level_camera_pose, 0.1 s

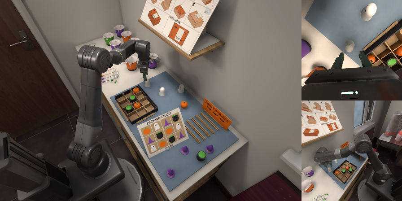R -68 777 849, 0 100 0, -12 0 -99, 50. Base. Camera 883, -3 78 63, 100 4 0
R483694462500600500488500401050 B500500500

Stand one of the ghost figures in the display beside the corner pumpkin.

R485696464500600500480500402050
